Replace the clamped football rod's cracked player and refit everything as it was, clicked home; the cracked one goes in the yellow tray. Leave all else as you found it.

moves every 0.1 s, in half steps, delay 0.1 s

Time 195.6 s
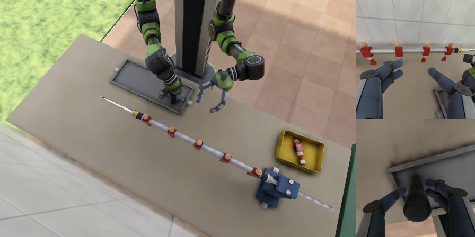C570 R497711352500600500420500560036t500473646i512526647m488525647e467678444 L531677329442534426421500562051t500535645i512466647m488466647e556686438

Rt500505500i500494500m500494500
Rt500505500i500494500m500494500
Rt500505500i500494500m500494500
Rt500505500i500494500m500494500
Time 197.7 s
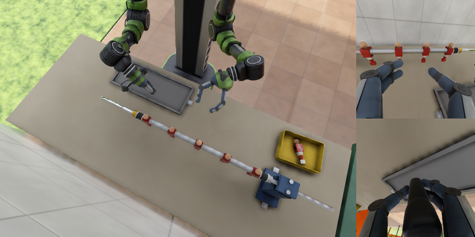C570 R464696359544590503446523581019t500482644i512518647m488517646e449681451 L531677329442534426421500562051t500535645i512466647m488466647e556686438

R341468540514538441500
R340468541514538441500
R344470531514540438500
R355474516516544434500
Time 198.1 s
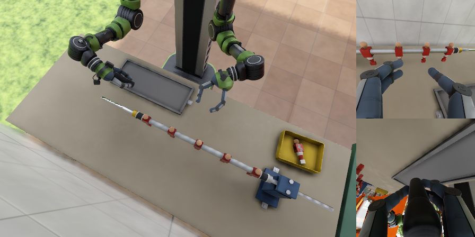C570 R438691365572570497475530592019t500482644i512518647m488517646e439680453 L531677329442534426421500562051t500535645i512466647m488466647e556686438

R373484494516546431500
R395492471516546431500
R417500448517546430500
R437506431517546430500
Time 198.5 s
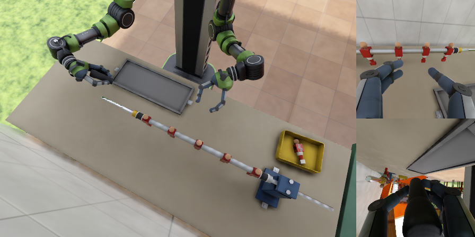C570 R418687363590538480511524597019t500482644i512518647m488517646e429677452 L531677329442534426421500562051t500535645i512466647m488466647e556686438

R452512424516546434500
R466514428514542441500
R478510444510532455500
R490506466
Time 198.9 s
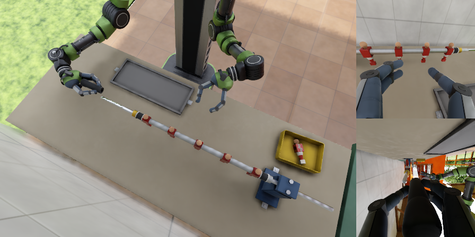C570 R409688351591506460540505591019t500482644i512518647m488517646e427675450 L531677329442534426421500562051t500535645i512466647m488466647e556686438

hold
Rt500523490i500478490m500480491
Rt500519492i500480492m500483493
hold
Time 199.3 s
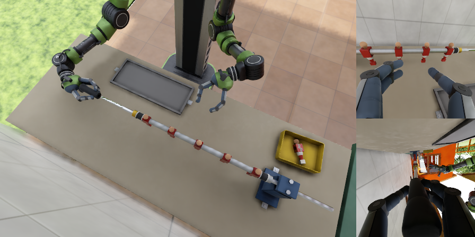C570 R408689348589500455545500589019t500481644i512518647m488517646e427675449 L531677329442534426421500562051t500535645i512466647m488466647e556686438

hold
hold
R504498502
R506496500
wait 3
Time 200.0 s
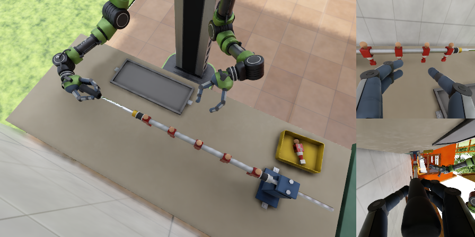C570 R409689347589500455545500589019t500481644i512518647m488517646e427675449 L531677329442534426421500562051t500535645i512466647m488466647e556686438

hold
R510500496500496500500
R519500491500492500500
R528498486
R532498484
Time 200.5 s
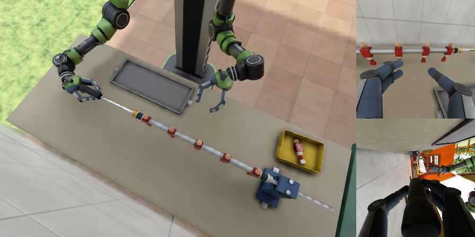C570 R411689346590500457543500590019t500481644i512518647m488517646e427674448 L531677329442534426421500562051t500535645i512466647m488466647e556686438

R545498478
R556498473t500521491i500479491m500482492
R561498472t500524489i500477489m500479491
R555500474t500526488i500475488m500477490
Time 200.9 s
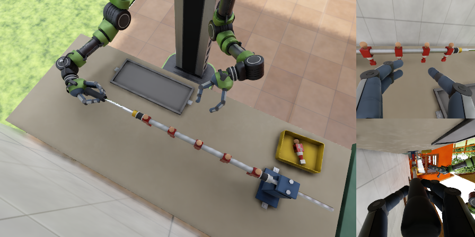C570 R418689343591500458542500591019t500481644i512518647m488517646e431675447 L531677329442534426421500562051t500535645i512466647m488466647e556686438

R539500483t500528487i500474488m500476489
hold
hold
hold
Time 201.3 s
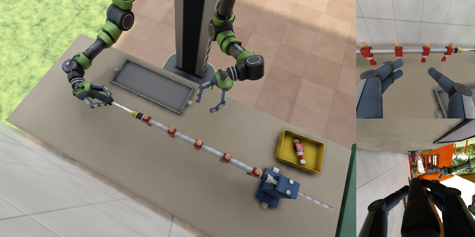C570 R424689340591500458542500591019t500481644i512518646m488517646e433676447 L531677329442534426421500562051t500535645i512466647m488466647e556686438

hold
R509500498
R514500495
R520500492
R522500491
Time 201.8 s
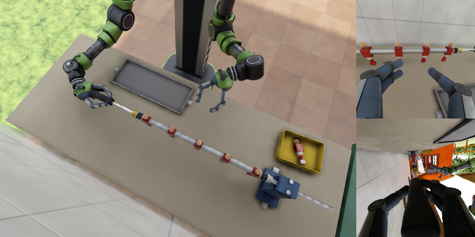C570 R425689339591500458542500591019t500481644i512518646m488517646e433676447 L531677329442534426421500562051t500535645i512466647m488466647e556686438

R522500491
R522500491
R524500491
R530500489
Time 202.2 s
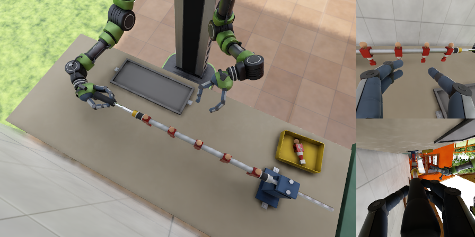C570 R427689338591500458542500591019t500481644i512518646m488516646e434676447 L531676329442534426421500562051t500535645i512466647m488466647e556686438

hold
R527500488t500529485i500476490m500477490
hold
hold
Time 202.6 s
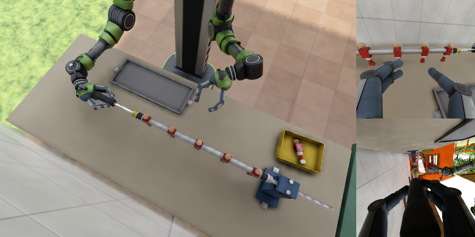C570 R427689338590500457543500590018t500482644i512518646m488517646e434676447 L530676329442534426422500562051t500535645i512466647m488466647e556686437

hold
R527500491
R530500489
R536500486
R539500486
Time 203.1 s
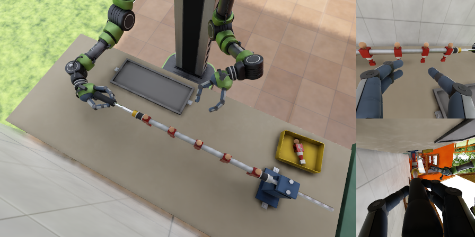C570 R427689337591500458542500591018t500483643i512519646m488517646e434676447 L530676329442534426421500562051t500535645i512466647m488466647e556686437

hold
hold
hold
R524502494
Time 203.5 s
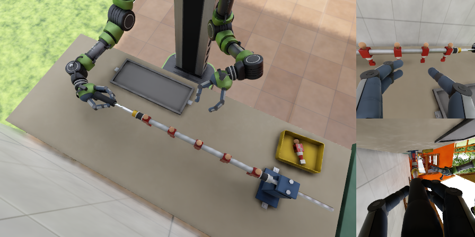C570 R428688337591500458542500591018t500483643i512519646m488517645e435676447 L530676329442534426421500562051t500535645i512466647m488466647e556686437

R513502499
R500502506
R493502510
R493502510
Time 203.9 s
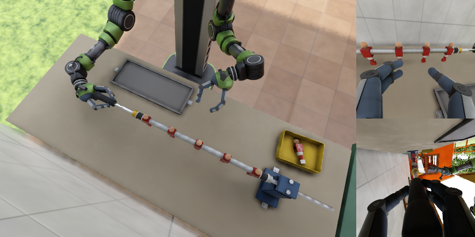C570 R427688338591500458542500591019t500482643i512519646m488517646e434676446 L532677329442534426421500562051t500535645i512466647m488466647e556686437

hold
hold
hold
Rt500515494i500487496m500488496
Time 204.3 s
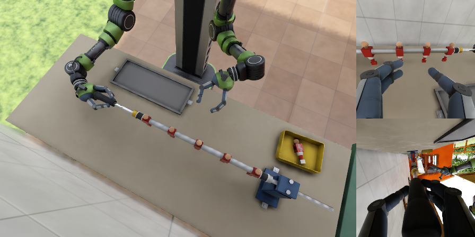C570 R427688338591500458542500591019t500482644i512519646m488517646e434676447 L532677329442534426421500562051t500535645i512466647m488466647e556686438

R498502504t500501500i500501500m500501500
Rt500499500i500502500m500501500
Rt500498500i500503500m500503500
Rt500498499i500503499m500503499
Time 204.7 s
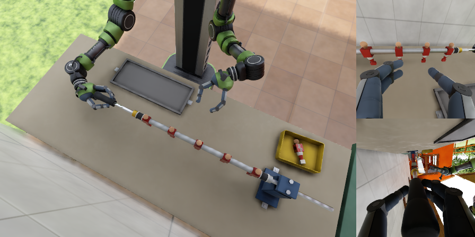C570 R427689338591500458542500591025t500478645i512521647m488520647e434676447 L531677329442534426421500562051t500535645i512466647m488466647e556686438

R494498505t500493500i500508500m500509500
R471498516t500481500i500516500m500517500
R442496531500502500500t500475501i500522500m500523500
R407498550500506500500i500520500m500520500
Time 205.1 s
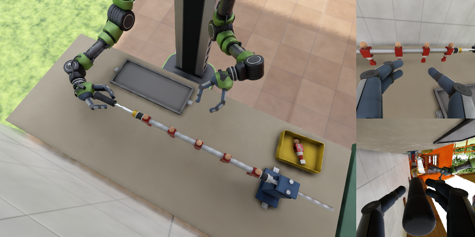C570 R423689340591500458542500591056t500462645i512535647m488535647e432676447 L531677329442534426421500562051t500535645i512466647m488466647e556686438

R384498563500506500500m500513500
R371498569t500496500
R372498568
R391498559500502500500
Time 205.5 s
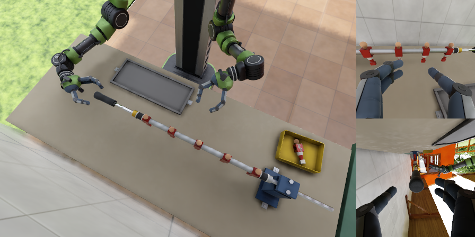C570 R403689350589500455545500589079t500451645i512548647m488547647e423673449 L531677329442534426421500562051t500535645i512466647m488466647e556686438

R417498546
R451498529
hold
hold
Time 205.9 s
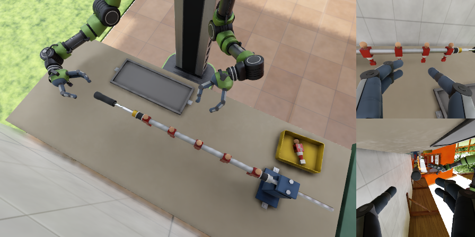C570 R391689356589500454546500589079t500451645i512548647m488547647e417670449 L531677329442534426421500562051t500535645i512466647m488466647e556686438

R501498501
hold
hold
hold
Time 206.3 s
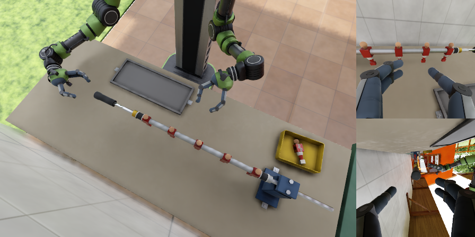C570 R391689356589500454546500589079t500451645i512548647m488547647e416670449 L531677329442534426421500562051t500535645i512466647m488466647e556686438

hold
hold
hold
hold
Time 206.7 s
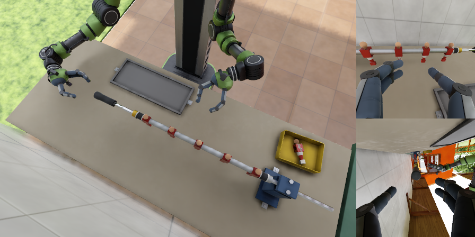C570 R391689356589500454546500589079t500451645i512548647m488547647e416670449 L531677329442534426421500562051t500535645i512466647m488466647e556686438

done
